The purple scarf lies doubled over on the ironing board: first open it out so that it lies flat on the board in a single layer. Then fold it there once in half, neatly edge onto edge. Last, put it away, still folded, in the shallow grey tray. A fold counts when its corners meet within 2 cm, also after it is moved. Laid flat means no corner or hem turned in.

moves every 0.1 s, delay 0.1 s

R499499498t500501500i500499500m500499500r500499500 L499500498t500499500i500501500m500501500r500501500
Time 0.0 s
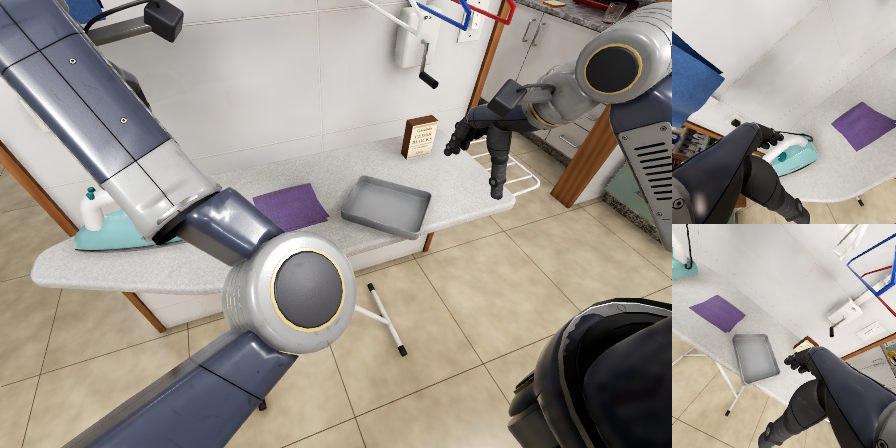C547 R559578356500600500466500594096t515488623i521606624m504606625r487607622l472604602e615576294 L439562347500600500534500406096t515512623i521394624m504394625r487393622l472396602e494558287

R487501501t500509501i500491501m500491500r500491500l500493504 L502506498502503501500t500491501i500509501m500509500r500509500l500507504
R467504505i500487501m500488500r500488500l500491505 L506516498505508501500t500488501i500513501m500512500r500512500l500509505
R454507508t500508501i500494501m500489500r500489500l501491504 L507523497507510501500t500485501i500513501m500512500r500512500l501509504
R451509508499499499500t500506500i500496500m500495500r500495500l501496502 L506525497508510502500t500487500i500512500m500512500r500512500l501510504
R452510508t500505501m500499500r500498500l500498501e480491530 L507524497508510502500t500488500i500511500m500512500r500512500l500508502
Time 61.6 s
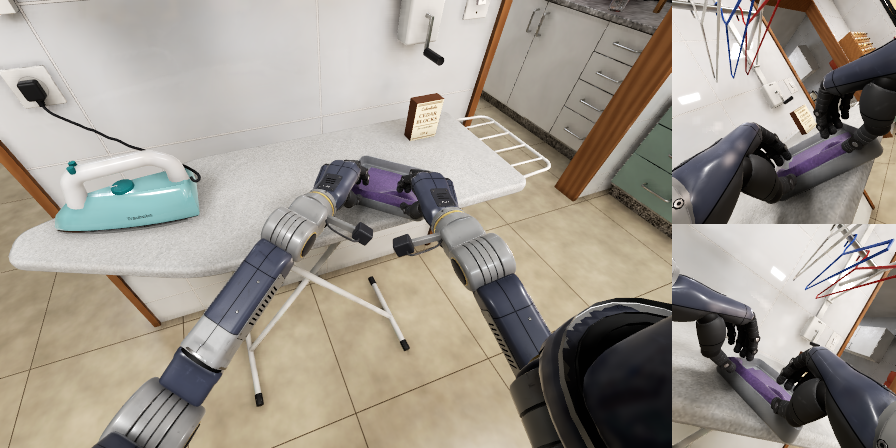C547 R539609372478573564495433574021t515529624i521565625m504564625r487565621l472566609e587624258 L517610379538573556475567430021t515471625i521435626m504436625r488435621l472434609e447617272

R494488482499500500500t500501500e528481503 L495487482
R494481482e515489506 L495480483499500500500
R494471485497500500500 L495471486497500500500
R495463489495500501500 L496463489495500501500
R497459493495499501500 L497458492495500501500
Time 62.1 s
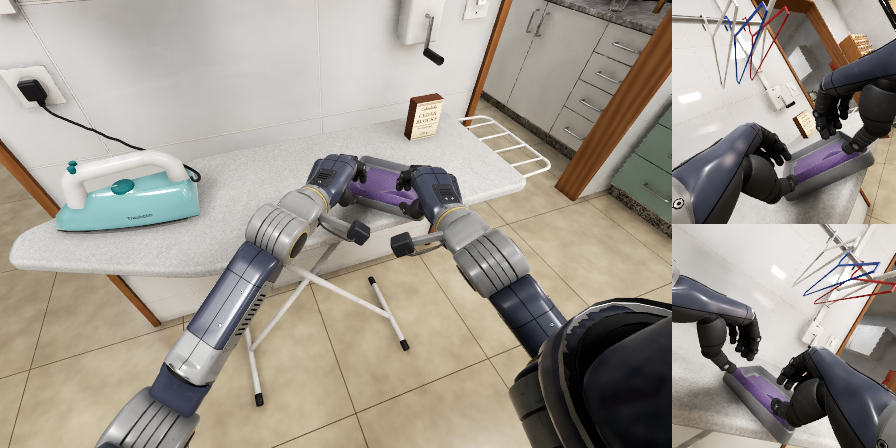C547 R537597364478576561496437577020t515530624i521564625m504564625r487565621l473567609e598616266 L514597371538576553475564427020t515471624i521436625m504436625r488435621l472433609e446617274

R498461495496500500500 L499460495496501501500
R498475496498500500500e512480529 L500475497497501500500
L499490498499500500500
R499498498 L499498498
hold
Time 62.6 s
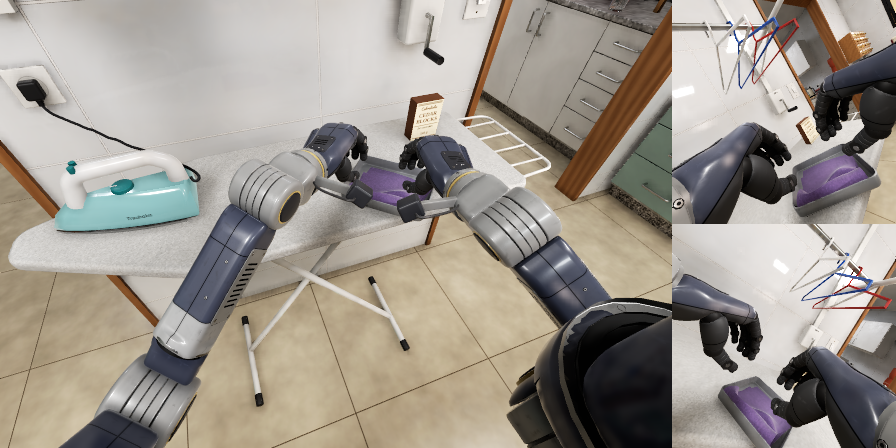C547 R536586363477578558496440580019t515530624i521564625m504564625r487565621l473567609e604608278 L514586370538578549474560424020t515471624i521436625m504436625r488435621l472433609e446611279

R500499499
hold
L499500499
L499501500
hold
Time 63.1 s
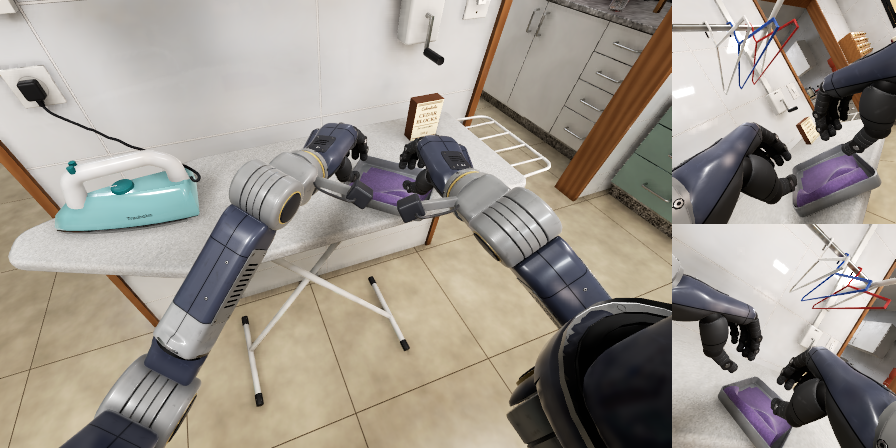C547 R536586363477578558496440580019t515530624i521564625m504564625r487565621l473567609e603608278 L514586370538578549474560424020t515471624i521436625m504436625r488435621l472433609e446611279

hold
hold
R497500504495504496500t500496500i500504500m500504500r500504500l500504500 L490497502499501501500
R495501509490509492500 L480495505499502502500
R493502512489510492500 L476494507499502502500
R494503512489510492500 L477496507498503502500
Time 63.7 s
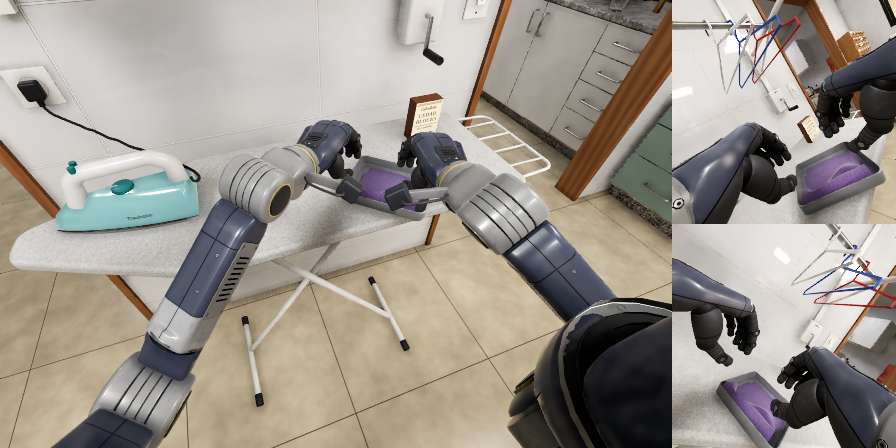C547 R535587365485584553498446584025t515527624i521567625m504567625r487568621l472570609e603603290 L510586371537579548472559424020t515471624i521436625m504436625r488435621l472433609e444610280

R495503513489510493500 L479496506499503502500
R494504514489509495500 L479495505499502502500
R494505515488508497500 L479497505499502502500
R494506517488508499500 L478498506499502502500
R493507520487508501500e481485523 L476499507499503503500
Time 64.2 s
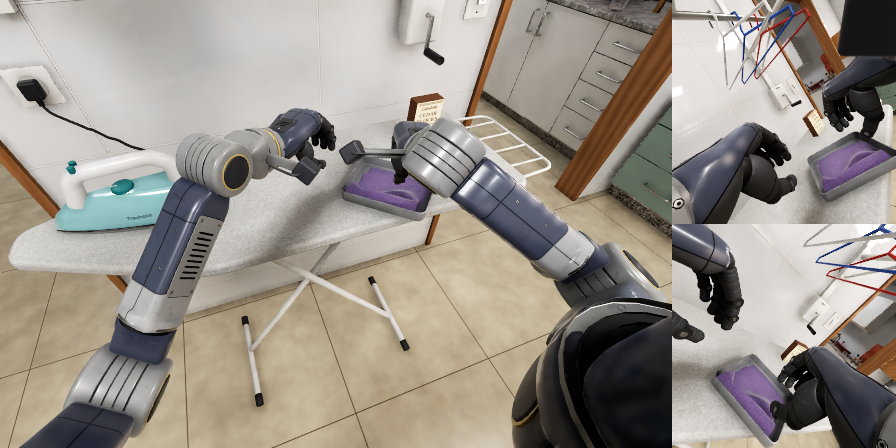C547 R533590372502594534509466594027t515526624i521568625m504568625r487569621l472571609e595591312 L498584375536582544467556424020t515471624i521436625m504436625r488435621l472433609e438606282

R492509523487509502500e479486522 L475499507499503503500
R492511525487510502500e477488521 L474499507499503503500
R492512526486510503500 L475500507498503503500
R492514525487509504500 L478499507499502502500
R493516524489508504500 L481500505499502502500
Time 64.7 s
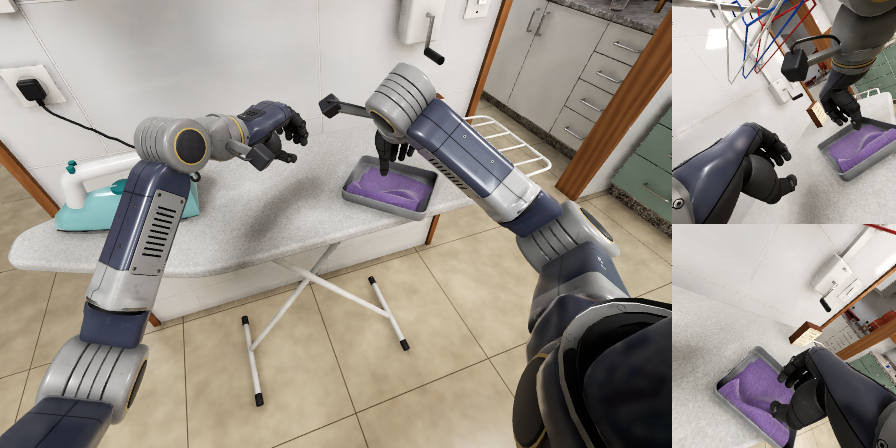C547 R529597386502600505528495596027t515526624i521568625m504568625r487569621l472571609e580584325 L484584380533585540459551425020t515471624i521436625m504436625r488435621l472433609e431601284

R495518520492507503500 L488500502
R496521515494505502500 L494499500500501501500
R497526511496503502500 L497499499
R498528508498502501500e495508498
R499524504
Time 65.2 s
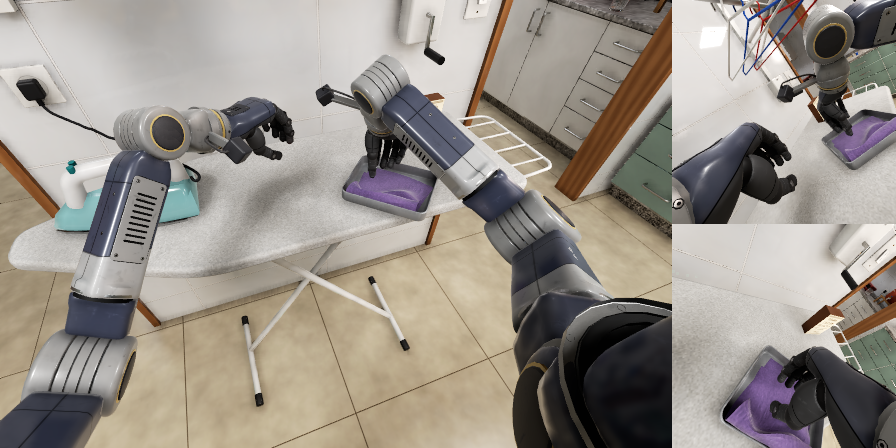C547 R526610395496599491538510592027t515526624i521568625m504568625r487569621l472571609e573586327 L479584381533586539456550425020t515471624i521436625m504436625r488435621l472433609e430600284

R500517501
R500511499
R500506498
R500503498500500500500
hold
